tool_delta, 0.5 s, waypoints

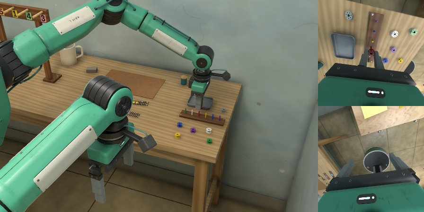R -95 600 575, 0 100 0, -42 0 -91, 110. L 159 847 1199, -1 100 0, -35 0 -94, 19. Camera 911, 0 58 82, 100 0 0

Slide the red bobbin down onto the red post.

R500500500500500500500 L499500516500500500481
